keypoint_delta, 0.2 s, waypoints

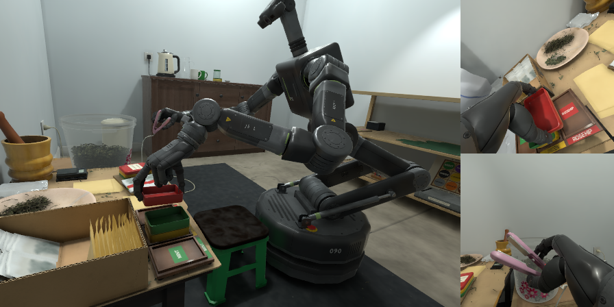R -327 218 1182, -43 52 -74, -79 -61 3, 41, tips 15 18 124, 24 75 125, 6 73 125, -10 41 60, -21 40 55. L -149 275 564, -1 100 -6, 86 4 51, 88, tips 15 3 124, 24 -100 125, 6 -100 125, -10 -42 56, -22 -42 51. Base. Camera 379, 2 28 96, 100 -8 0

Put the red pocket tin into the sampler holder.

R500499500488491500512510500t501504500i500498500m500499500r500500500l500500500 L484507536485502482511498497t501475501i499513502m500512500r499500500l500500501 B500500500
